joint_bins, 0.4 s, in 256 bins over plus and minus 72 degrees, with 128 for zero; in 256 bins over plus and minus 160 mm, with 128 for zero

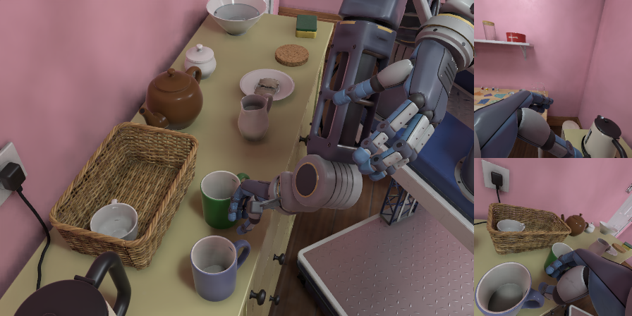R joints -21 38 13 105 121 -63 -1, 690 -4 119, 44 -1 -90, -13 -99 -5, 19, tips 13 26 103, 18 56 105, 4 60 105, -11 60 103. L joints 6 -15 6 124 -60 19 133, 648 165 451, 74 -31 -59, -41 -91 -5, 81, tips 13 10 103, 18 -89 104, 3 -89 105, -11 -90 102. Torso joints 517. Camera 922 431 762, -33 -63 -70, -88 47 0

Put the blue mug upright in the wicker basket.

126 131 130 123 136 121 128 87 128 122 130 128 131 128 128 128 128 128 128 128 128 128 128 128 128 128 128 255 128 128 128 128 128 128 128 128 128 128 128 128 128
